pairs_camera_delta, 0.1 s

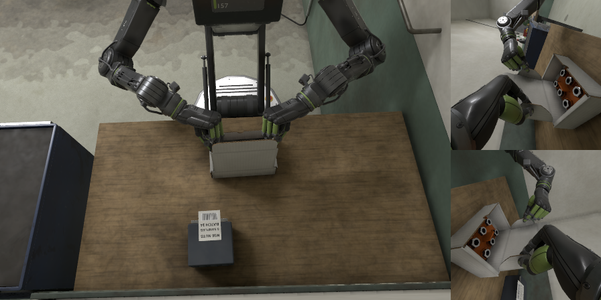R -23 -13 854, 31 85 43, 94 -21 -27, 0, tips 15 30 124, 18 44 123, 7 45 63, -10 43 56, -22 42 51. L 121 -22 852, -21 88 43, 96 11 26, 0, tips 15 -32 124, 18 -45 123, 6 -45 63, -10 -41 56, -22 -41 51. Base. Camera 1774, -4 -39 -92

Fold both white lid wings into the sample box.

R: position x=+2 y=-7 z=+14 rotation rx=-6.0 ry=+0.0 rz=-0.3 thumb thumb_x=+2 thumb_y=+22 thumb_z=-7 index index_x=+3 index_y=-16 index_z=-9 middle middle_x=+0 middle_y=+0 middle_z=+0 ring ring_x=+0 ring_y=+0 ring_z=+0 little little_x=+1 little_y=-1 little_z=+1 | L: position x=-1 y=-8 z=+13 rotation rx=-6.0 ry=+0.2 rz=+0.1 thumb thumb_x=+2 thumb_y=-19 thumb_z=-6 index index_x=+3 index_y=+14 index_z=-7 middle middle_x=+0 middle_y=+0 middle_z=+0 ring ring_x=-1 ring_y=-2 ring_z=-1 little little_x=+1 little_y=+1 little_z=+0 | base forward=+0 left=+0 turn_left=+0.0
